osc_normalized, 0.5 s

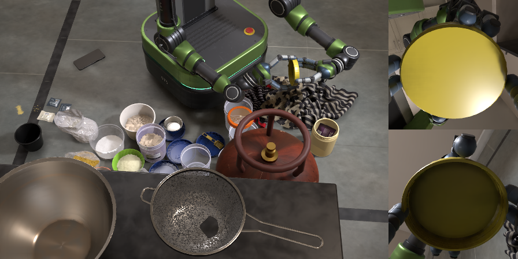R 487 33 340, 58 81 -2, 40 -30 -87, 98, tips 0 -56 145, 12 58 146, -12 59 147. L 494 46 339, -59 -81 0, 78 -57 26, 106, tips 0 63 146, 12 -61 147, -12 -60 146. Camera 1228 -1002 1708, -47 35 -81, 64 77 -4

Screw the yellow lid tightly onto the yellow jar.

[0.000, 0.000, 0.000, 0.000, 0.000, 0.000, -0.64, 0.000, -0.201, 0.005, 0.000, 0.168, -0.006, 0.000, 0.167, -0.006, 0.000, 0.000, 0.000, 0.000, 0.000, 0.000, -0.30, 0.000, -0.191, -0.007, 0.000, 0.160, 0.000, 0.000, 0.159, 0.000]
